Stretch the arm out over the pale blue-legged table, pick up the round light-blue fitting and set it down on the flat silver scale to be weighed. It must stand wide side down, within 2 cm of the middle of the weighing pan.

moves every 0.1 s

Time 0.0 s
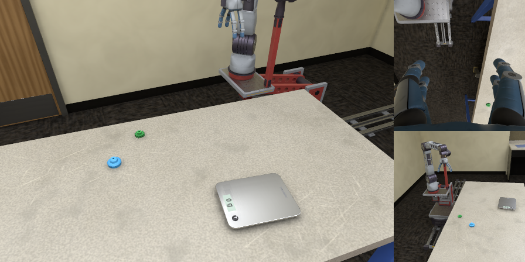C539 R534610569499600501537501407126t518426647i518574647m482574647r482426647e567553658

hold
B502500503
B508500510
B517500520
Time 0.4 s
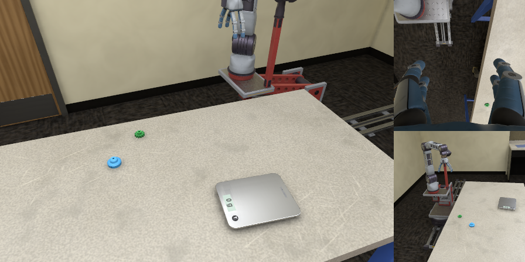C539 R534610567499600501539501408126t518426647i518574647m482574647r482426647e566553657

B526500530
B535499540
B542498550
B550496558
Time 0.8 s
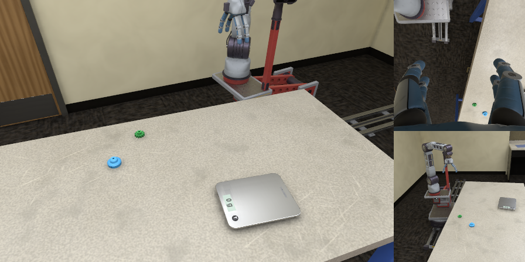C539 R535610549499600501550501413126t518426647i518574647m482574647r482426647e557553645

B556493565
B562490571
B566486577
B568481580
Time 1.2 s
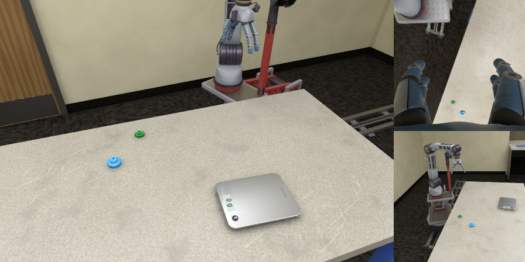C539 R540610524499600500567501426126t518426647i518574647m482574647r482426647e542553622

B569477582
B568474584
B566469584
B561466582
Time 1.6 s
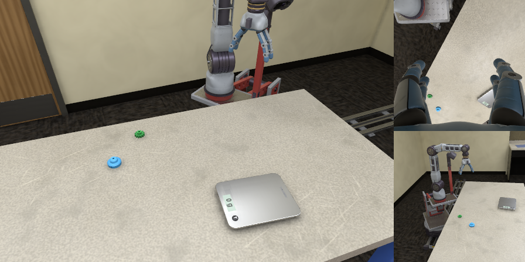C539 R548610503499600500583501444126t518426647i518574647m482574647r482426647e528553598

B557464578
B551464574
B544465569
B537467563
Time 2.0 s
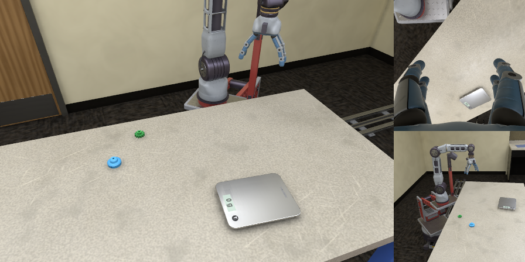C539 R558610493499600500593501462126t518426647i518574647m482574647r482426647e517553580

B531470555
B525474546
B518479537
B511486527
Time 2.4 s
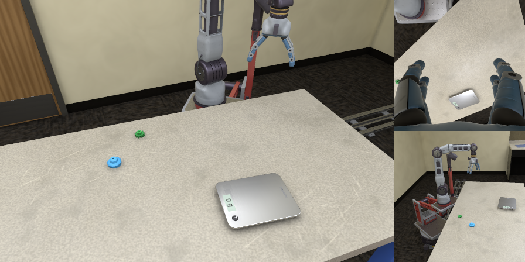C539 R564610490499600500597501474126t518426647i518574647m482574647r482426647e513553571

B504494516
B500499507
hold
hold
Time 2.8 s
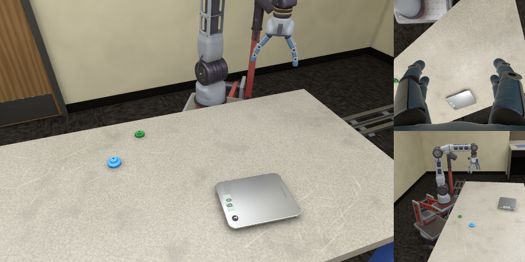C539 R567610491499600500597501476126t518426647i518574647m482574647r482426647e514553570

hold
R498500499
R491502496t500504500i500496500m500496500r500504500
R481504492t500507500i500493500m500493500r500507500
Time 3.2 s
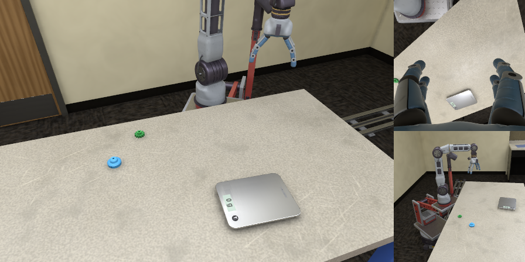C539 R564611490499600500597501476126t518428647i518571647m482571647r482429647e513553570

R471506487t500510500i500490500m500490500r500510500
R463507484t500510500i500490500m500490500r500510500
R456509481t500509500i500489500m500489500r500511500
R451509479t500507500i500489500m500489500r500511500
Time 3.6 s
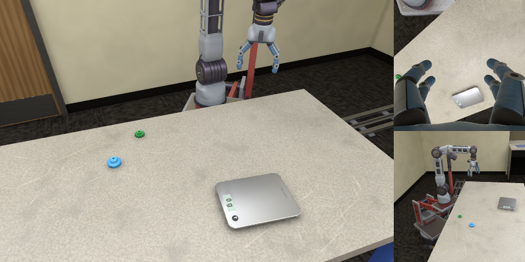C539 R548614483500600500597500476102t518441647i518559647m482559647r482441647e513553571

R449511477t500505500i500489500m500489500r500511500
R449511477t500505500i500489500m500489500r500511500
R449511477t500506500i500489500m500489500r500511500
R449511477499500501500t500507500i500490500m500490500r500510500
